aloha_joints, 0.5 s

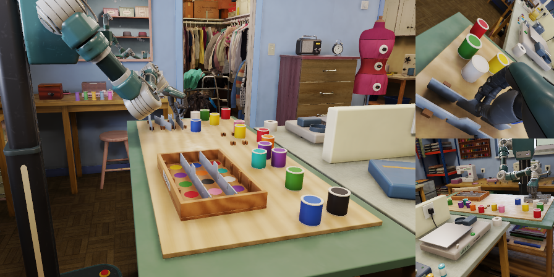R joints 38 -1 -69 90 -8 -94 74, 506 153 65, 12 -2 -99, 98 -14 12, 0, tips 15 39 125, 24 54 126, 6 54 125, -10 40 66, -22 39 59. Torso joints 829. Base. Camera 45 -1166 369, 40 87 -29, 91 -41 1
[0.661, -0.015, -1.196, 1.577, -0.136, -1.642, 1.293, 0.00, 0.015, 0.039, 0.125, 0.024, 0.054, 0.126, 0.006, 0.054, 0.125, -0.010, 0.040, 0.066, -0.022, 0.039, 0.059, 0.829, 0.000, 0.000, 0.000]

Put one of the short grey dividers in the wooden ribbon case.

[0.712, 0.022, -1.141, 1.737, -0.065, -1.739, 1.183, 0.01, 0.016, 0.054, 0.120, 0.023, 0.050, 0.124, 0.006, 0.049, 0.123, -0.010, 0.040, 0.061, -0.021, 0.040, 0.055, 0.829, 0.000, 0.000, 0.000]
